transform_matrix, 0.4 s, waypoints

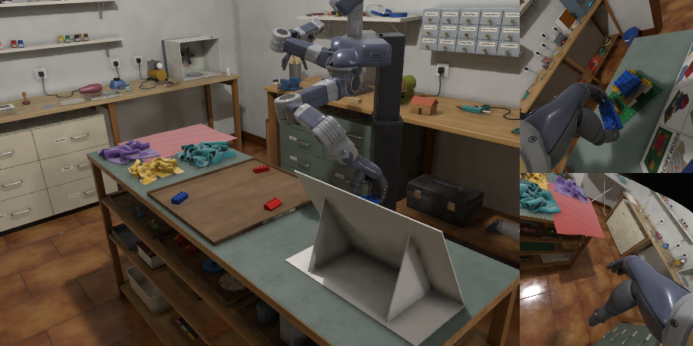R 302 -498 311, 0 0 -100, 100 0 0, 96, tips 15 -12 123, 21 106 124, 4 106 125, -13 107 122, -28 104 102. L 32 705 135, 0 -1 -100, 98 20 0, 58, tips 15 -11 124, 24 -83 125, 6 -84 125, -10 -42 56, -22 -42 51. Base. Camera 171 1853 707, 14 -91 -39, -99 -13 -5
right matrix: 0.001 1.000 0.001 0.302 1.000 -0.001 0.002 -0.498 0.002 0.001 -1.000 0.311; gripper: 0.096; thumb: 0.015 -0.012 0.123; index: 0.021 0.106 0.124; middle: 0.004 0.106 0.125; ring: -0.013 0.107 0.122; little: -0.028 0.104 0.102
left matrix: -0.204 0.979 -0.002 0.032 0.979 0.204 -0.014 0.705 -0.013 -0.005 -1.000 0.135; gripper: 0.058; thumb: 0.015 -0.011 0.124; index: 0.024 -0.083 0.125; middle: 0.006 -0.084 0.125; ring: -0.010 -0.042 0.056; little: -0.022 -0.042 0.051
base: 0.000 0.000 0.000

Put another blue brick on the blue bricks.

right matrix: 0.001 1.000 0.000 0.302 1.000 -0.001 0.002 -0.498 0.002 0.000 -1.000 0.311
left matrix: -0.362 0.932 -0.003 -0.061 0.932 0.362 -0.006 0.760 -0.004 -0.005 -1.000 0.130; gripper: 0.043; thumb: 0.017 -0.041 0.119; index: 0.023 -0.068 0.124; middle: 0.006 -0.068 0.122; ring: -0.010 -0.042 0.057
